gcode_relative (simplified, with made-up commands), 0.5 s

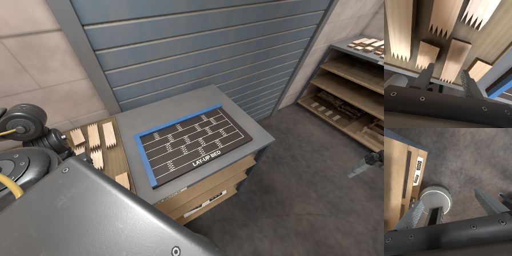R 505 -330 232, 0 0 -100, 0 -100 0, 110. L 122 476 87, -8 -19 -98, 91 -42 0, 58. Base. Head 29 49. Camera 118 38 641, 58 32 -75, 48 -88 0

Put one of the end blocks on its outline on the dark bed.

T2 G91 G1 X-47.3 Y15.1 Z-4.7 A-1.8 B0.8 C-7.9 S57.9
